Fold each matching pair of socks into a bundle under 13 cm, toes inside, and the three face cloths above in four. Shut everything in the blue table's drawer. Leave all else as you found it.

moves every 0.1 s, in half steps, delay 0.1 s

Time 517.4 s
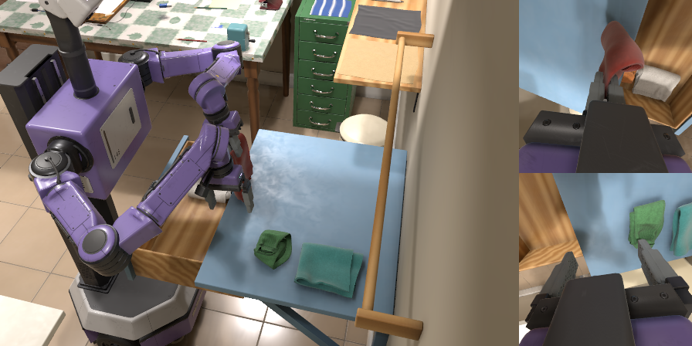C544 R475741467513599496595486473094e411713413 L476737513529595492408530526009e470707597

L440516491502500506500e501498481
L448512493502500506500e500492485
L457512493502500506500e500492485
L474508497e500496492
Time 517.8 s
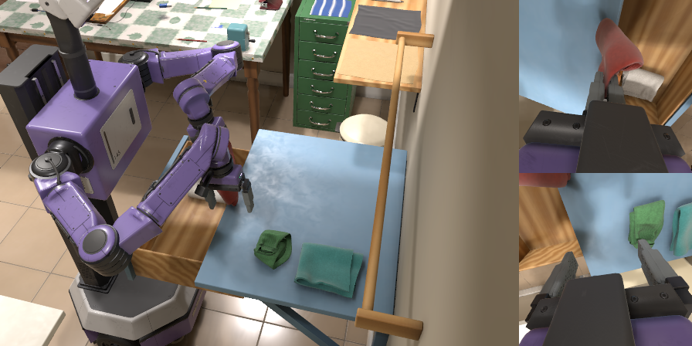C544 R475741467513599496595486473094e411713413 L465740511527596493407528526009e471706594

hold
hold
hold
L500500500501500502500
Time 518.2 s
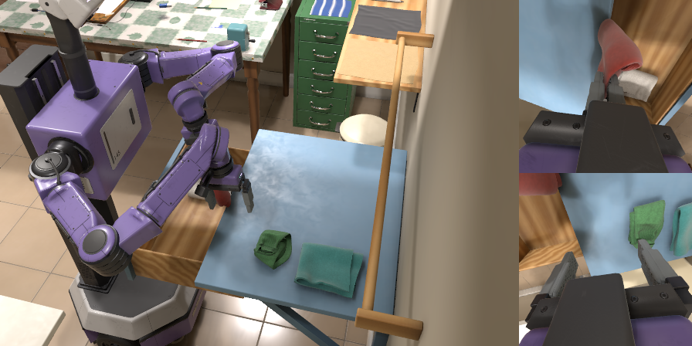C544 R475741467513599496595486473094e411713413 L462741511526596493407526526009e471705593

hold
hold
hold
hold
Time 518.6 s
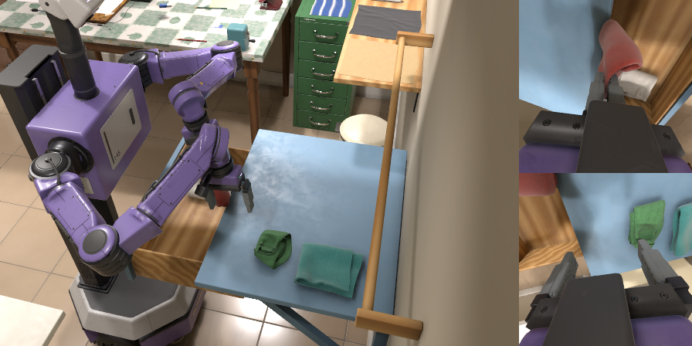C544 R475741467513599496595486473094e411713413 L462741511525597493407526526009e471706593

hold
hold
hold
hold
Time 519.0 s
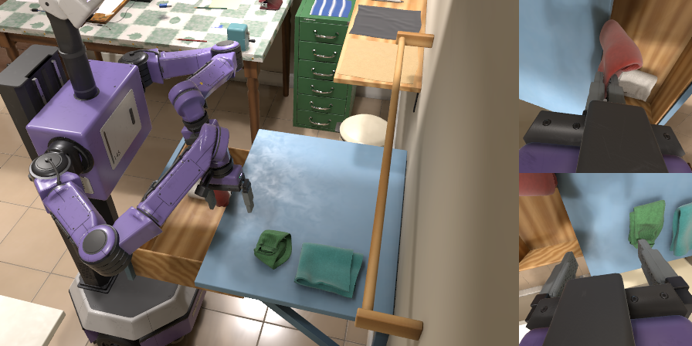C544 R475741467513599496595486473094e411713413 L462741511525597493407526526009e471706593

hold
hold
hold
hold
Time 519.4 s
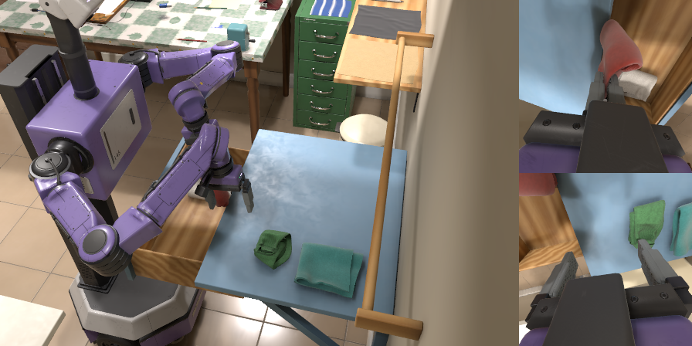C544 R475741467513599496595486473094e411713413 L462741511525597493407526526009e471706593

hold
hold
L498516499
L498534499
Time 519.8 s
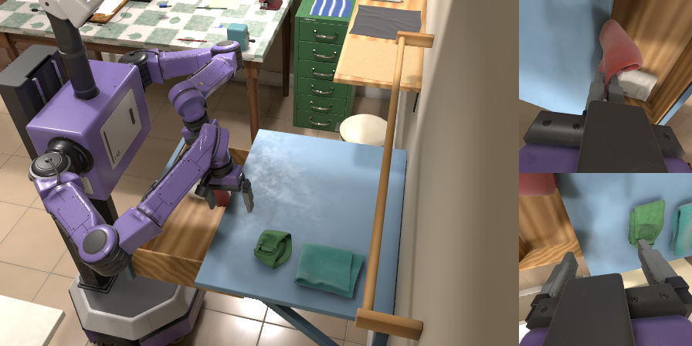C544 R475741467513599496595486473094e411713413 L462741511525597493407526526009e471706593

L498550499502500501500
L498558499e503542497
L498562499e500546494
L496564499502498501500e500552500
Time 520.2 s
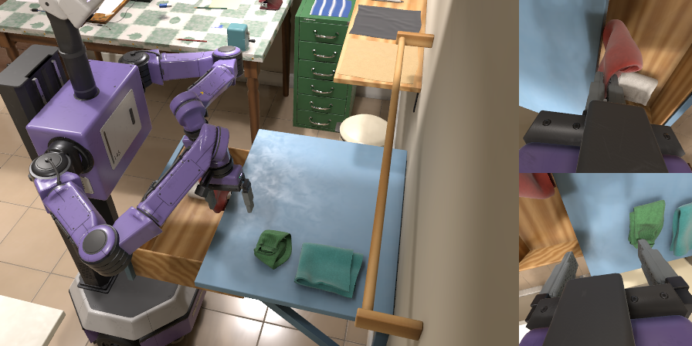C544 R475741467513599496595486473094e411713413 L462750510525597494407525526009e471710593

L498562499
L498560499
L500558500501500502500
L502552499
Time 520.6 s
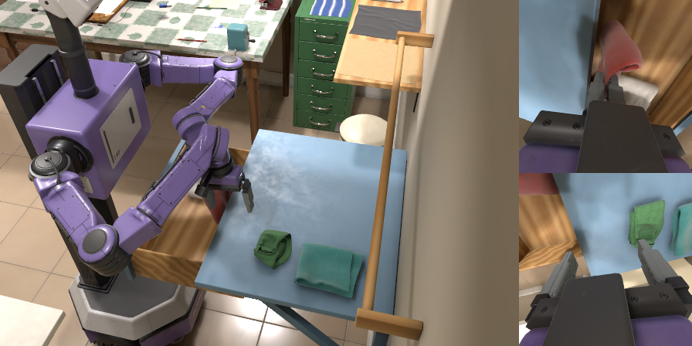C544 R475741467513599496595486473094e411713413 L461761510524597496406525525009e471719592

L506546498502500501500e496538501
L508544498502500501500
L508542498
L506536498501500504500
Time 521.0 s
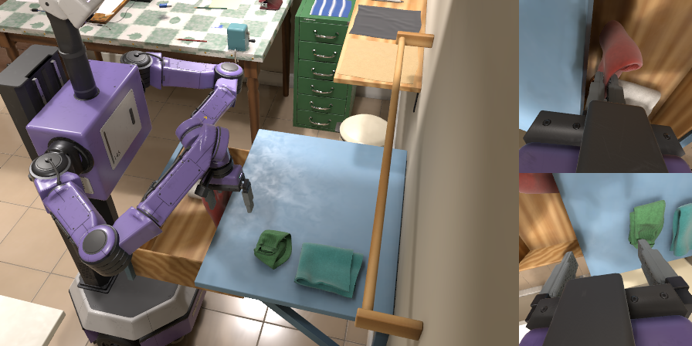C544 R475741467514599496595486473094e411713413 L462770510523597497406523526009e470725592

L496532501
L490526503501500504500
L481522505503500503500e496516499
L473520507503500503500
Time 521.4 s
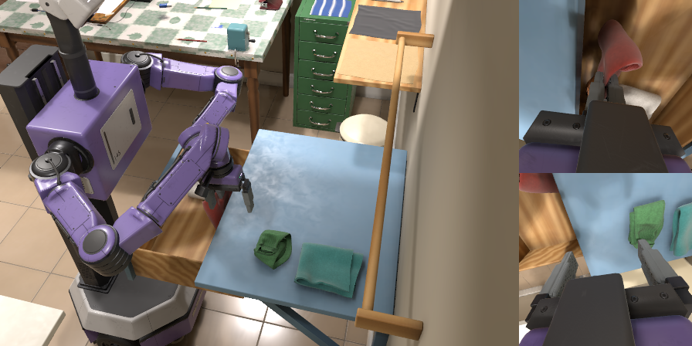C544 R475741467513599496595486473094e411713413 L462776510522598497406522526009e469729593

L467520509503500503500
L466520511501500504500
L466522511502500506500
L466524511504500507500
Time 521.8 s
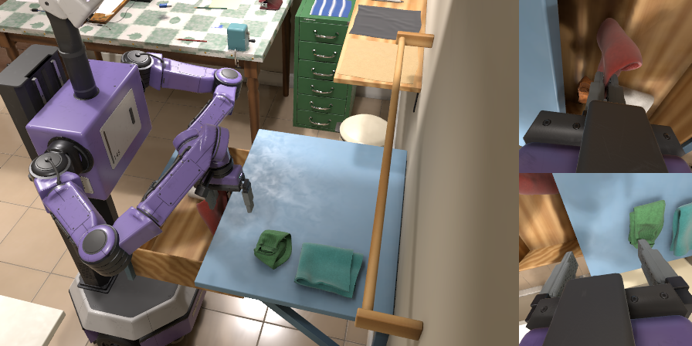C544 R475741467513599496595486473094e411713413 L456779511520598499406520526009e468731593

L465528509504500507500e495518497
L465528509504500507500e495520497
L463530510504500507500e493524498
L463528510505500509500
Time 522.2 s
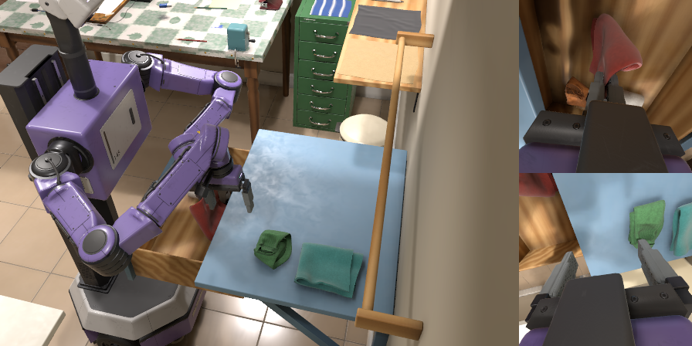C544 R475741467513599496595486473094e411713413 L450784513516599501405515527009e468733592

L463528510503500510500
L463528510502500508500
L466530511502500508500
L465528509502500508500
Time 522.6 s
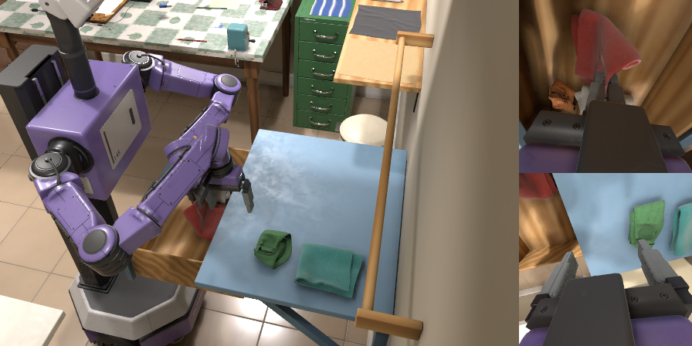C544 R475741467513599496595486473094e411713413 L444789515511599503404510527009e467737592

L467526509502500508497e492522502
L467526509503500510500e490524503
L469524508503500510500e490522503
L469524508503500510500e492518502
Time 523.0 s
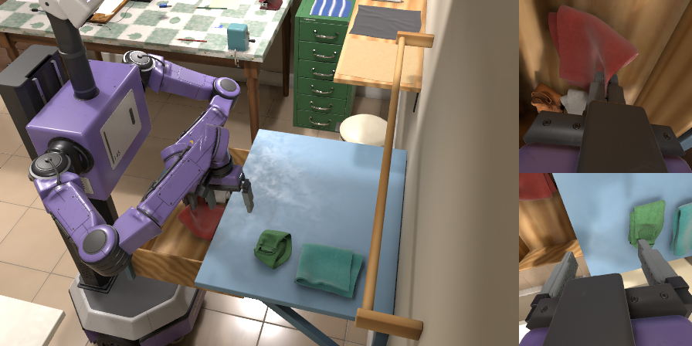C544 R475741467513599496595486473094e411713413 L438794517507600504404505527009e465740592

L471520508502500508500e492516502
L475516507502500508500
L485510506
hold
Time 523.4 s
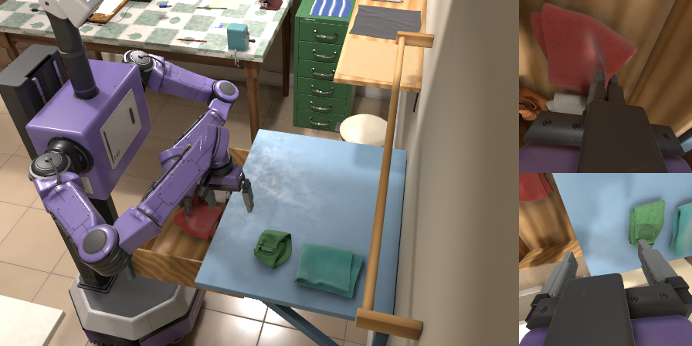C544 R475741467513599496595486473094e411713413 L433798518502600505404501527009e464743593

hold
L498500501
hold
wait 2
L500508500
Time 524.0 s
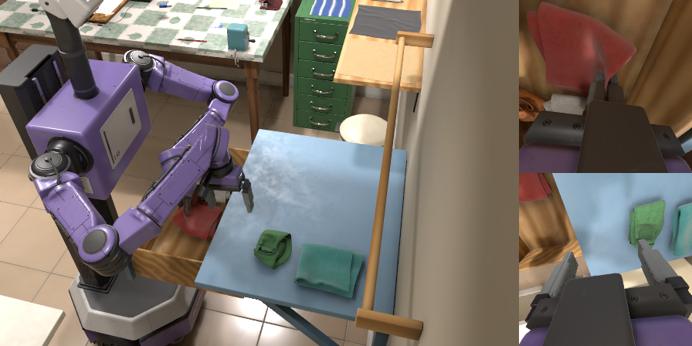C544 R475741467513599496595486473094e411713413 L432798518502600505404500527009e464744593

L498518501
L496526501
L496528501
L498526501
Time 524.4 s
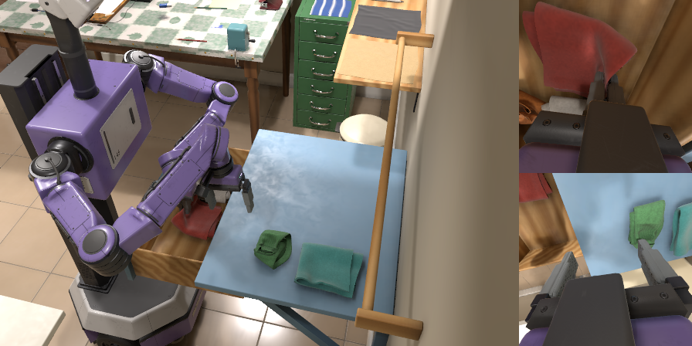C544 R475741467513599496595486473094e411713413 L432801518502600505404500527009e463745593

L498522501e491520505
L498516501
hold
hold
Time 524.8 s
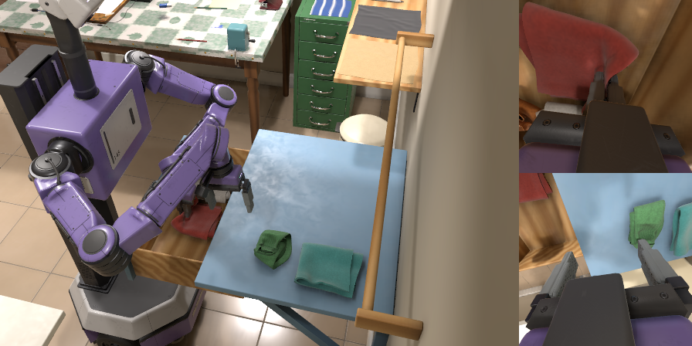C544 R475741467513599496595486473094e411713413 L432805518502600505404500527009e462748593

hold
L496500501502500508506
L492498502504500515521
L488496503506500521500
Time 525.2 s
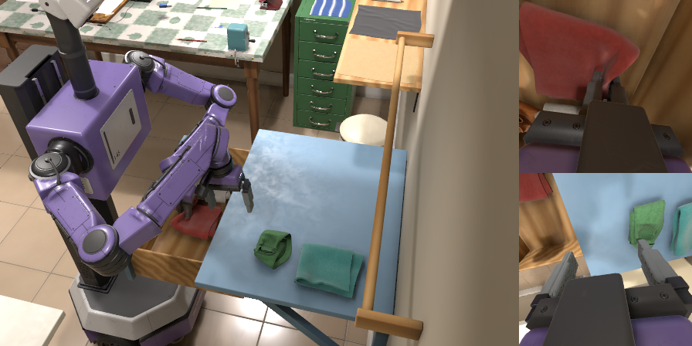C544 R475741467514599496595486473094e411713413 L431805518499600506404498527028e462748594

L488496503506500521500
L486496504506500521500
L485496504506500521500
L485496504506500523500e497506503
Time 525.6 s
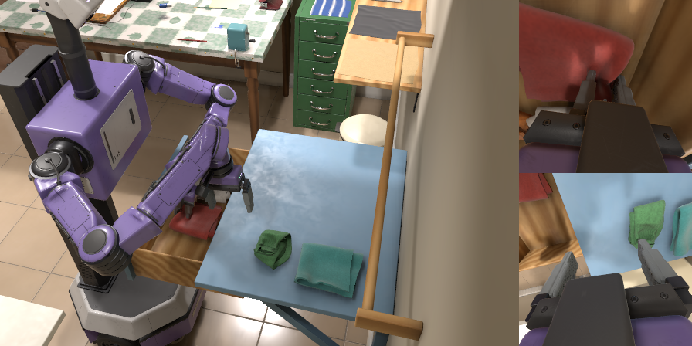C544 R475741467513599496595486473094e411713413 L429804519486599509405484527030e462748594

L485496504506500523500e494508502
L483496505506500523500
L485498504505500519500
L490498503504500514500
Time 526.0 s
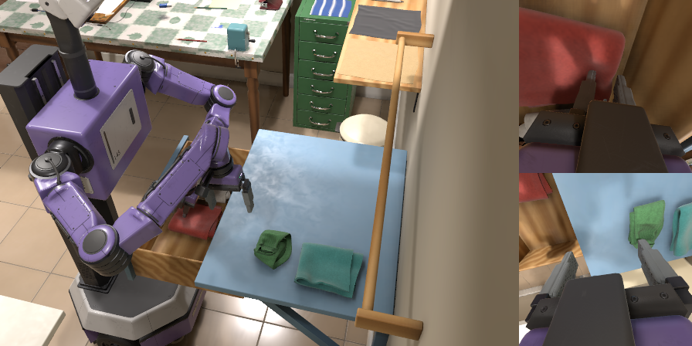C544 R475741467513599496595486473094e411713413 L426804520473595513408470526030e461748594

hold
L498498501
hold
hold
L500488500499500498500
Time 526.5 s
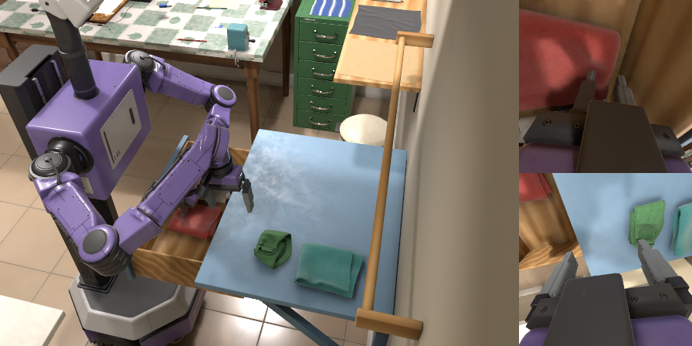C544 R475741467513599496595486473094e411713413 L425803520468594514410466525030e461748594

L502476501498500494500
L504464501498500492500e512480499
L504460501497500490500e512478499
L506454500497500490500e514472498
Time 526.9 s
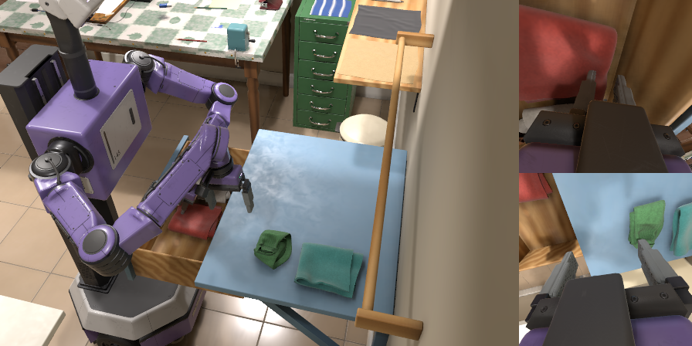C544 R475741467513599496595486473094e411713413 L426799520472595513408469526030e462746594

L507452502497500490500e516466498
L511448503497500490500e516462500
L516444506497500490500e518456504
L525438508497500490500e517452508
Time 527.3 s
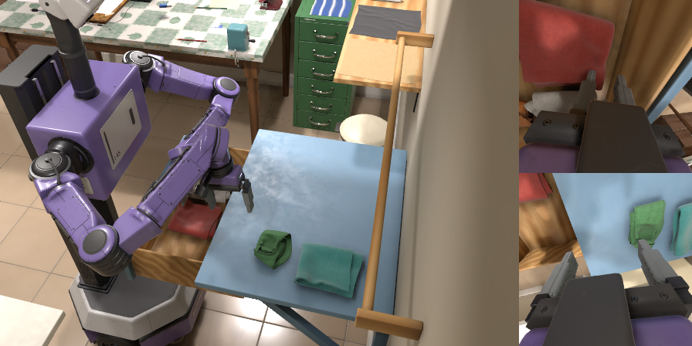C544 R475741467513599496595486473094e411713413 L427790520478597511407475526030e465741594

L530434511497500490500e516450514
L532432512495500491500e513450519
L535436514495500491500e510454520
L530444511496500493500
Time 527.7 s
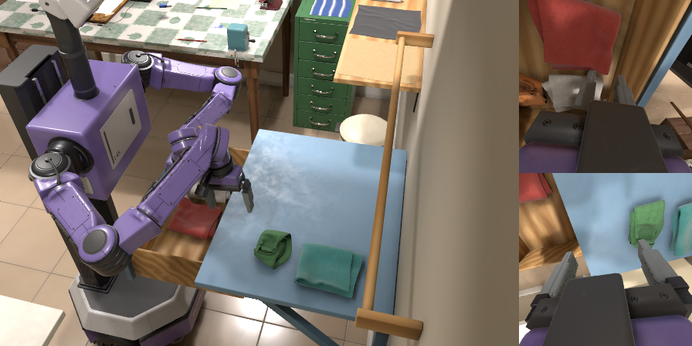C544 R475741467513599496595486473094e411713413 L432778522484598509405482527030e468732596

L525454510498498494500
L514472507499500496500
L507486502
hold
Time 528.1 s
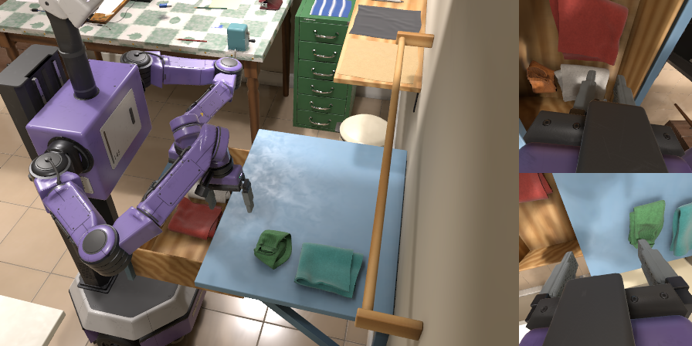C544 R475741467513599496595486473094e411713413 L436771524487599507405486527030e469725600

hold
hold
R504502499 L512484513499500498500
R507506496500500500495 L525466524497500497500
R513510494499500498500 L541448537496498493500e496468553
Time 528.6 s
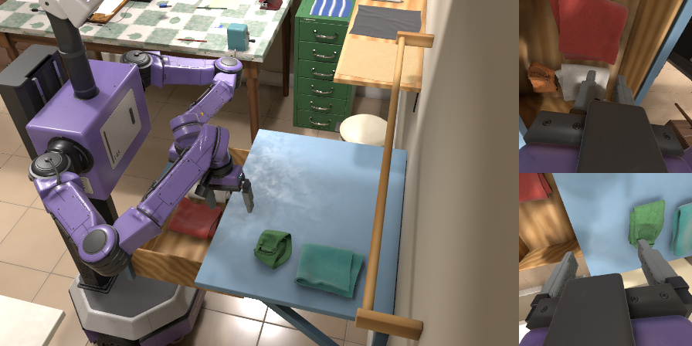C544 R476741467514599496595486473094e411713413 L437770524487599507405486527030e469724600

R515512494499500498494 L544442542494498493500e490466556
R514512492499500498497 L549438545494500493500e487466566
R516514491499500498494 L552438548496500493500e484466562
R516514491 L555442550497500495500
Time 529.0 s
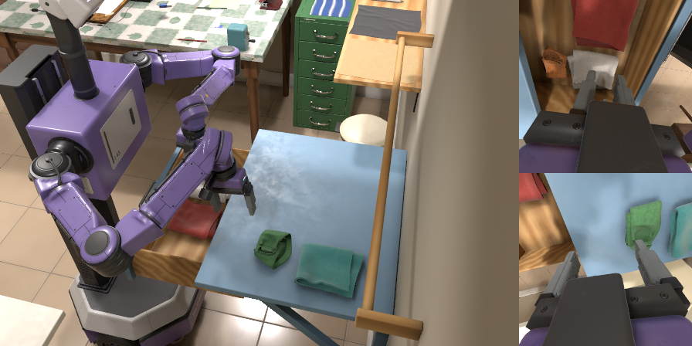C544 R478743465514599496595485473086e411715414 L445760531491600503404491527030e468718610

R518516491499500498496 L555450550498500494500
R520514490499500498500 L555458550499500496500
R520516489499500496496 L555464550499500496504
R520516489 L559468550
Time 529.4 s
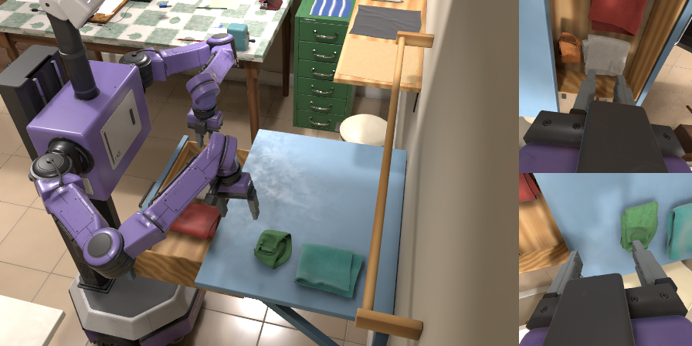C544 R481746464515599496595484473078e412717414 L454751540495600501404495527030e464713622

R520516490499500496496 L562472554501500496505
R520518490 L565474557e474498542
R520518490499500498497 L567474559501500496505
R520516490499500498500 L567476559
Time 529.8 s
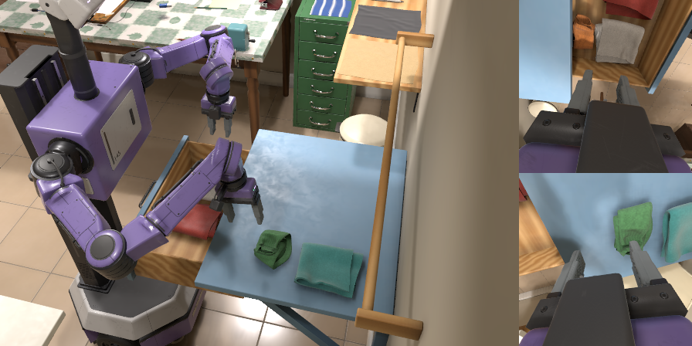C544 R485749462517598495595482473070e413720415 L465745550497600501404497527039e459711630

R518516491499500498496e506518509 L567478559499500498505
R518516489499500496500 L567478557
R518514489499500496497 L564480555499500498505
R516514491 L561482552
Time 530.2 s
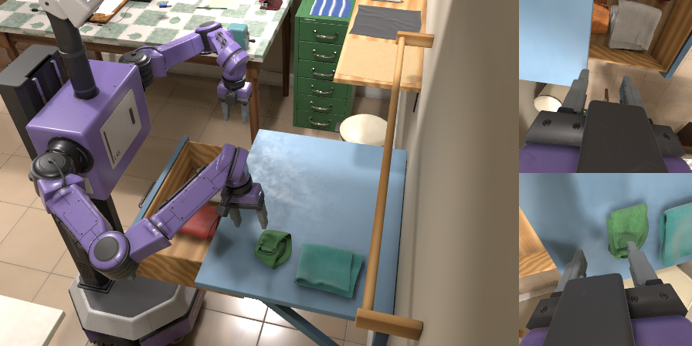C544 R489752460518598495595481474063e413722416 L477741560498600500404498527049e454711637

R516512491499500498500 L559482550501500496504e489504513
R515512494 L554484546
R513510494499500498496 L548486541
R511508495 L540488535
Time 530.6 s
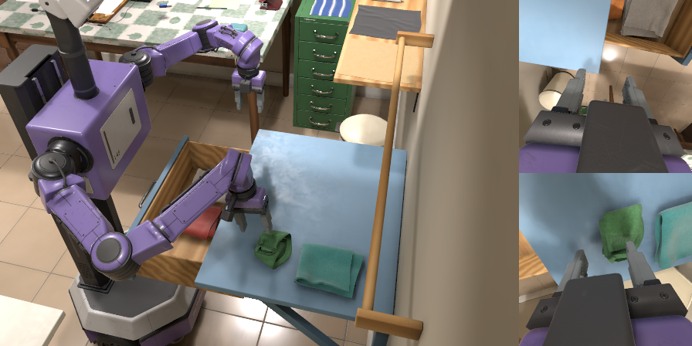C544 R491754459519598495594480474060e414724417 L488738570499600500404499527058e452711639

R509506494 L532488529
R505504497 L522492519
L510496508499500498503
L502500501
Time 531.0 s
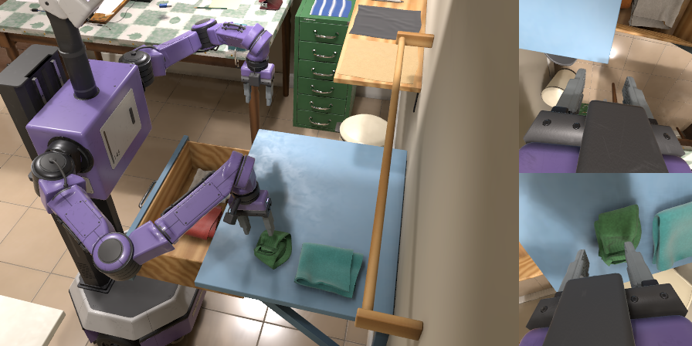C544 R493756458520598495594480474056e414725417 L495736575499600500404499527058e451710640

hold
hold
hold
hold
R504512499
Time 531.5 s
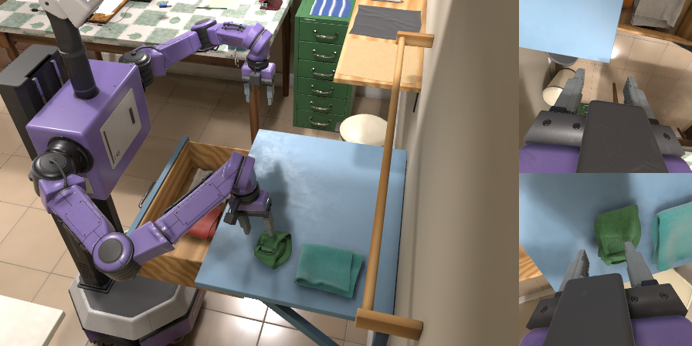C544 R493756458520598495594479474056e414725417 L495736575500600500404500527061e451710640

R506524498500500500497
R508534500e500524506
R510538499
R508538500499500498500
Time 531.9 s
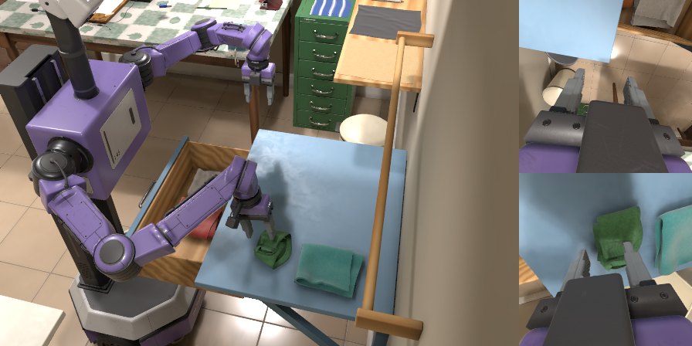C544 R494760458520598495594480474053e414727418 L495736575500600500404500527061e451710640

R506536500
R504530501
R502524499
R500520500
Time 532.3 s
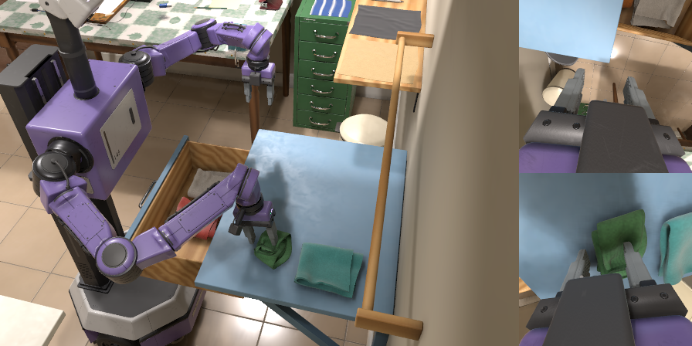C544 R496766458520598494594479474053e414730419 L495736575500600500404500527061e451710640

R500514500
R500510500
hold
hold
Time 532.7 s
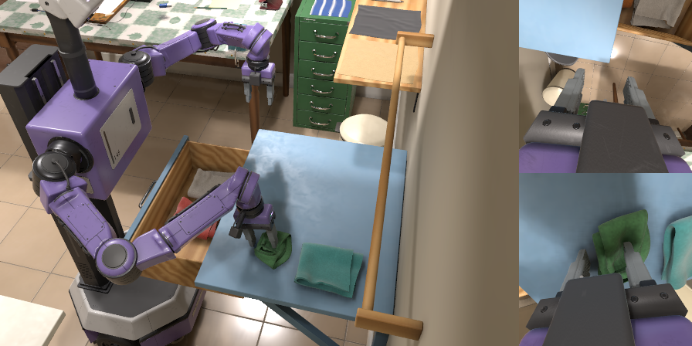C544 R496768458521598494594479474053e414731419 L495736575500600500404500527061e451710640

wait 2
R502500499499500498496
R506500498499500496500
R508500498498500492496e496512501
R508500498497500490500
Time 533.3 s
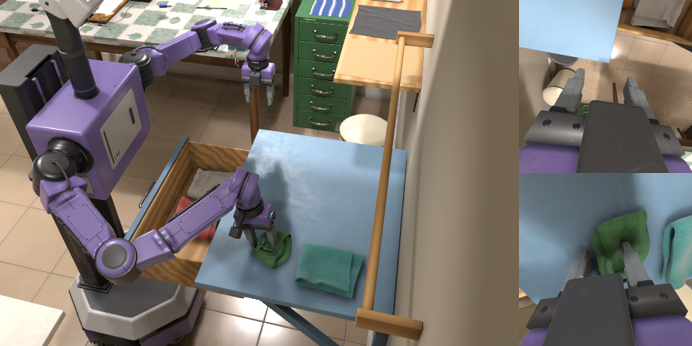C544 R496768458522597494594477474049e413732419 L495736575500600500404500527061e451710640

R508500498497500488496
R509500495497500488500
R510500497496500486496
R510500497495500483500
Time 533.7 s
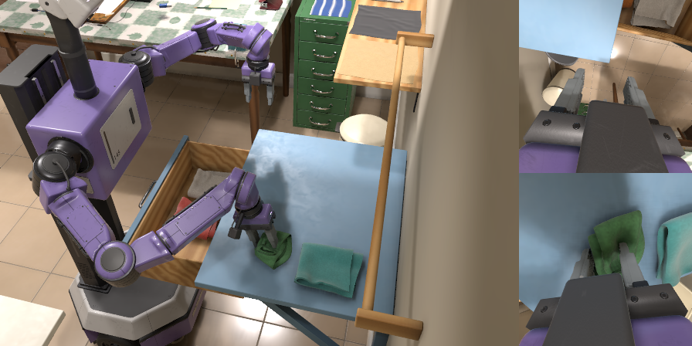C544 R498768457528596492592471474041e412733418 L495736575500600500404500527061e451710640

R508500498494500479496
R508500498493500475500
R510500497492500469496e472520487
R510502497489500466500e467524486
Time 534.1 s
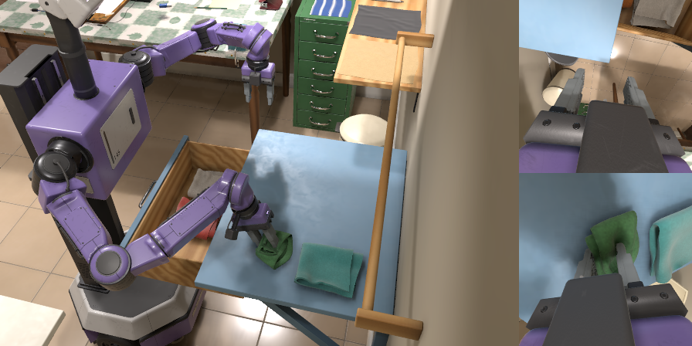C544 R499768457540591489588459475033e409735416 L495736575500600500404500527061e451710640

R508502498491500473496
R506504498496498485500
R504504499498500494496
hold
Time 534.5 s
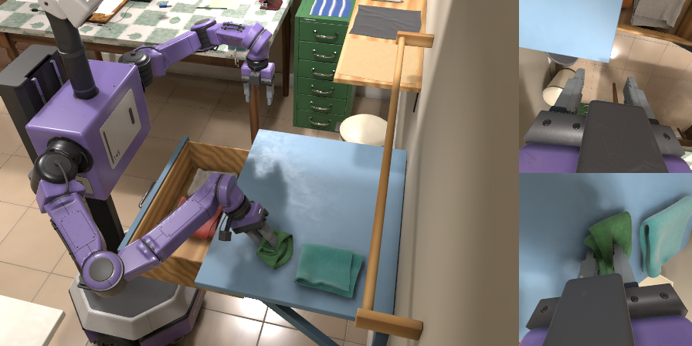C544 R500768456554583485580444478025e405738414 L495736575500600500404500527061e451711640

R502504499500500500496
hold
R500502500500500500496
hold
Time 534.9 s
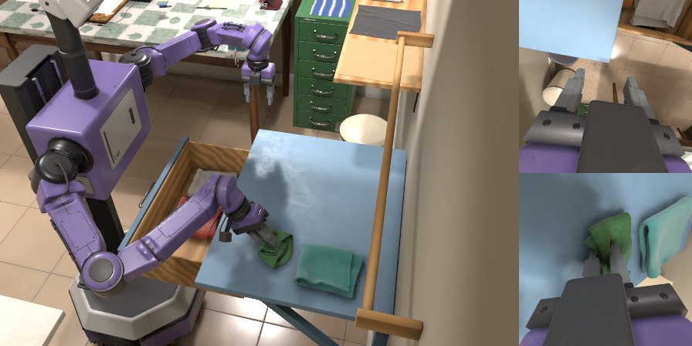C544 R500768456555582485579443478017e405738414 L495736575500600500404500527061e451711640

R500500500500500500496
hold
R500500500501500502497
hold
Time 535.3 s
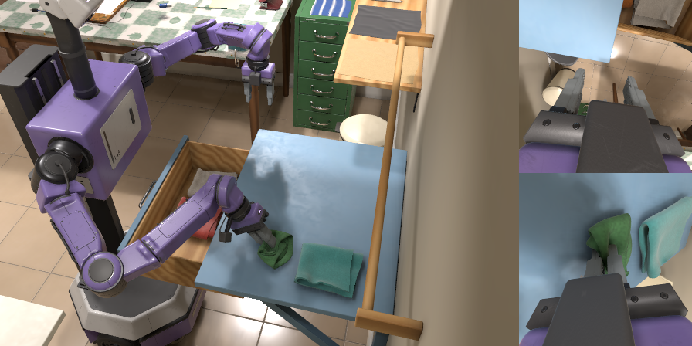C544 R500768456555582485579443478011e405738414 L495736575500600500404500527061e451710640

hold
hold
R500502500500500500497
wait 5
R499490502501500502500
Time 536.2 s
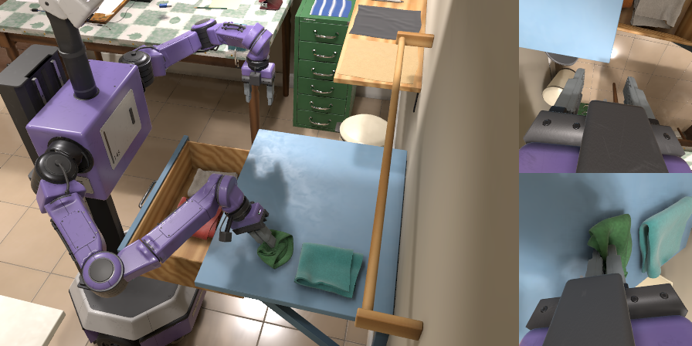C544 R500768456554583485580444478009e405738414 L495736575500600500404500527061e451711640

R497480505501500504500
R498468507502500506500
R496462507502500508500
R494458510503500510500e518484506
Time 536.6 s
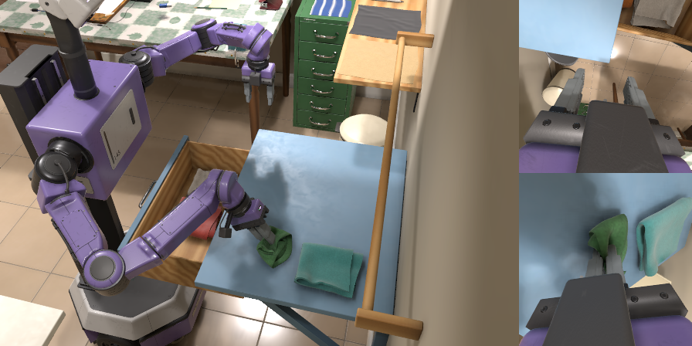C544 R500764457552584485581446478009e406736414 L495736575500600500404500527061e451711640

R493460512503500510500e519484507
R489460520503500510500e519484507
R482462527503500510500
R477462539503500510500
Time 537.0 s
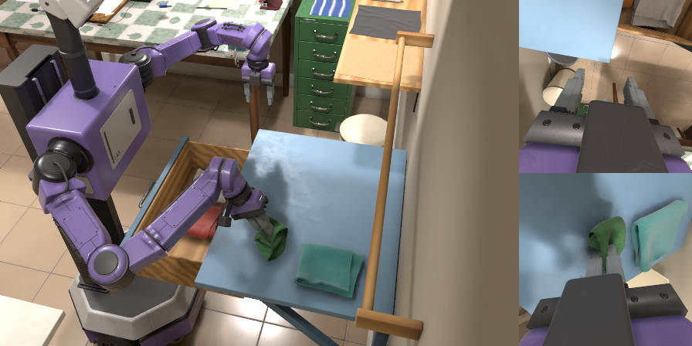C544 R498757460547587487584451477009e409733416 L495736575500600500404500527061e451710640

R475464544503500510500
R476468544503500510500
R479474537502500508500
R488484524
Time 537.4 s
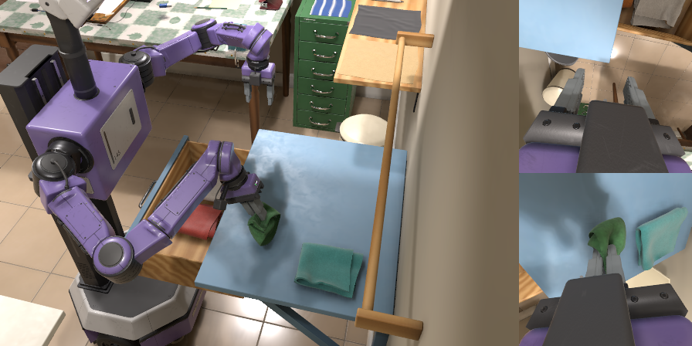C544 R494751467542590488587456476009e413728417 L495736575500600500404500527061e451711640

hold
R499498502
hold
hold
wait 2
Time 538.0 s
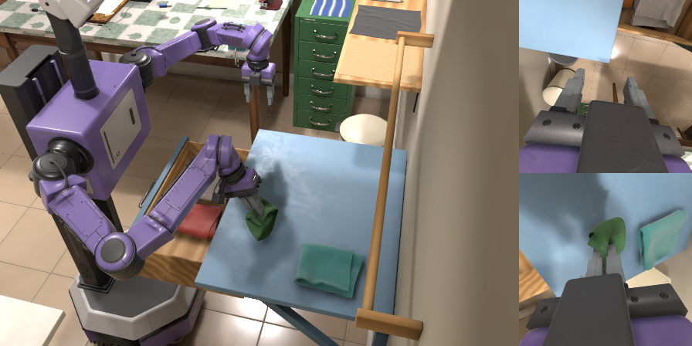C544 R493749469541590488587457476009e415726418 L495736575500600500404500527061e451711640

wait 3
R482502517501500504500e503504503
R464504536502500506500e505500505
R445504556503500510500e510492508
R435504565503500512500e512482507
R426506573504500514500e518478512
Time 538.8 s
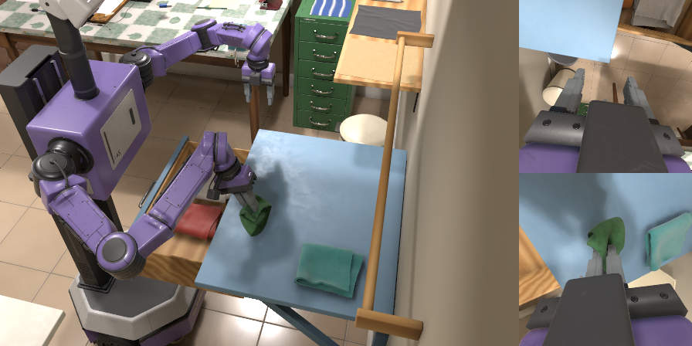C544 R488750475538592489588460476009e416726419 L495736575500600500404500527061e451711640

R424508578504500514500e521474515
R420508581504500514500e524472519
R420508579504500514500e524472520
R419510577504500514500e528472528
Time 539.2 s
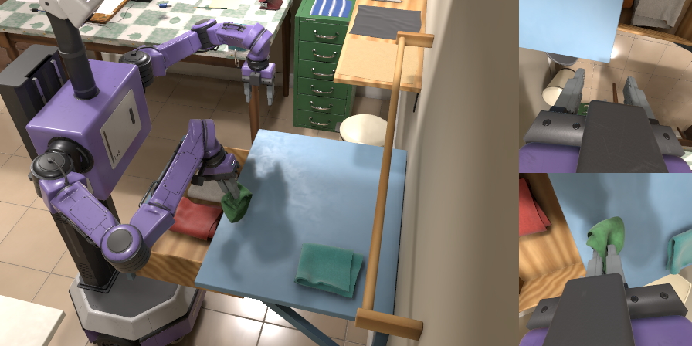C544 R474751488531595491591467475009e419721421 L495736575500600500404500527061e451710640

R425510574504500514500e529476530
R431512566504500514500e527482530
R439512558503500512500
R450514544
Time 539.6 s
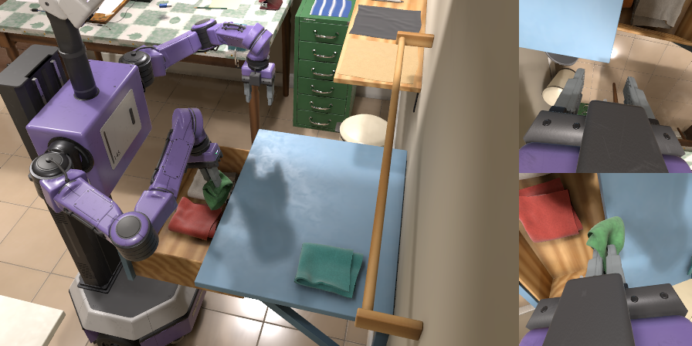C544 R461753501524597493593475474008e424717426 L495736575500600500404500527061e451711640

R461518531503500505500
R474530517
R482548509e499534502
R486572504499500498500e494554502 L500500500
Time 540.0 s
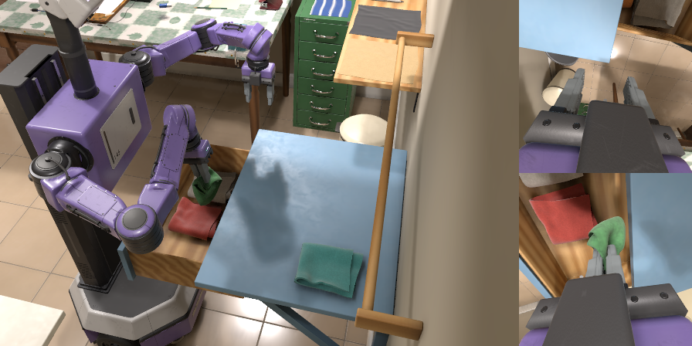C544 R453756508521598494594479474008e426716429 L495736575500600500404500527061e451710640

R488590503e488574501
R488600503498500494500e482580503
R490602503498500494500e478580502
R492592500498500492500e478566502
